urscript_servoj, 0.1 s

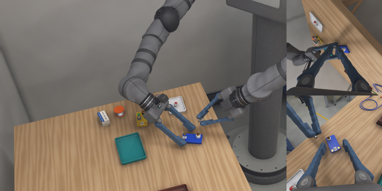R joints 71 2 -71 25 -91 93 -120, 658 58 26, -18 75 -64, 97 23 0, 62. L joints 110 36 -143 105 -132 -3 -80, 592 87 65, 38 -66 -65, 31 75 -58, 9. Camera 1513 827 1277, -49 -55 -67, -66 74 -12
servoj([1.2363, 0.0312, -1.2322, 0.4326, -1.5933, 1.6154, -2.0897]) # right
rq_move(128) # right
servoj([1.9218, 0.6345, -2.4923, 1.8243, -2.3023, -0.0588, -1.3883]) # left
rq_move(236) # left

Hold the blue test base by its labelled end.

servoj([1.2348, 0.0138, -1.2346, 0.3937, -1.5913, 1.6212, -2.1163]) # right
rq_move(193) # right
servoj([1.8804, 0.7104, -2.3794, 1.8682, -2.1563, 0.0793, -1.2472]) # left
rq_move(240) # left
